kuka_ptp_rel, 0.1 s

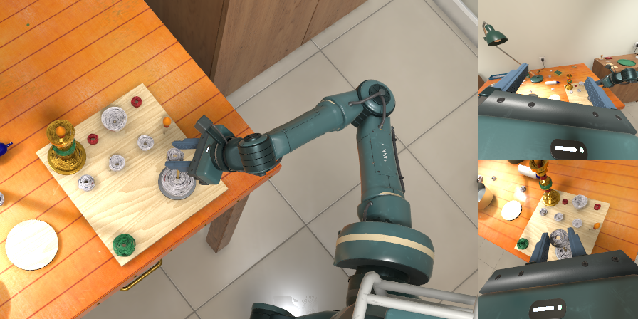R joints 39 78 -25 130 -125 77 51, 473 -351 176, 72 -7 -69, -10 -99 0, 36. L joints 82 36 -24 120 -109 71 11, 435 83 494, 67 -74 -7, -73 -62 -29, 110. Torso joints 253. Base. Camera 410 213 1687, -4 -36 -93, -97 -19 12

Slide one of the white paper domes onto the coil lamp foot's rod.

R: PTP_REL {A1 -0.87, A2 1.18, A3 0.14, A4 0.77, A5 0.07, A6 -0.91, A7 0.83}
R: GRIP(31.7)
